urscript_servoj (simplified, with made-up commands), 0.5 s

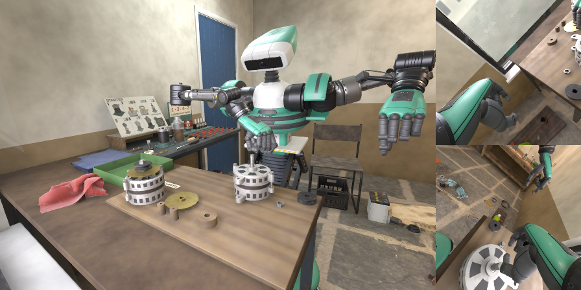R joints 106 26 -93 105 105 -52 -12, 403 97 160, -1 1 -100, 3 100 0, 8, tips 18 30 106, 18 64 108, 6 43 74, -10 40 66, -21 39 60. L joints 62 116 -47 123 108 -53 0, 400 416 221, 0 1 -100, -98 21 0, 19, tips 15 -23 124, 15 -71 125, 6 -44 74, -10 -40 66, -21 -39 60. Torso joints 228. Base. Camera 1018 360 371, -79 -56 -25, -57 82 -5
right: servoj([1.8462, 0.4616, -1.6222, 1.8388, 1.8250, -0.9088, -0.2131])
right: rq_move(233)
right: set_thumb([0.018, 0.030, 0.106])
right: set_index([0.018, 0.064, 0.108])
right: set_middle([0.006, 0.043, 0.074])
right: set_ring([-0.010, 0.040, 0.066])
right: set_little([-0.021, 0.039, 0.060])
left: servoj([1.0898, 2.0317, -0.8181, 2.1402, 1.8775, -0.9301, 0.0044])
left: rq_move(205)
left: set_thumb([0.015, -0.023, 0.124])
left: set_index([0.015, -0.071, 0.125])
left: set_middle([0.006, -0.044, 0.074])
left: set_ring([-0.010, -0.040, 0.066])
left: set_little([-0.021, -0.039, 0.060])
set_torso([0.228])
set_base([0.000, 0.000, 0.0000])

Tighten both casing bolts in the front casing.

right: servoj([1.7430, 0.3081, -1.5379, 1.5935, 2.0250, -1.1089, -0.7338])
right: rq_move(234)
right: set_thumb([0.018, 0.031, 0.106])
right: set_index([0.017, 0.063, 0.107])
right: set_middle([0.006, 0.044, 0.074])
left: rq_move(204)
left: set_ring([-0.010, -0.040, 0.065])
set_base([0.000, 0.000, -0.0002])
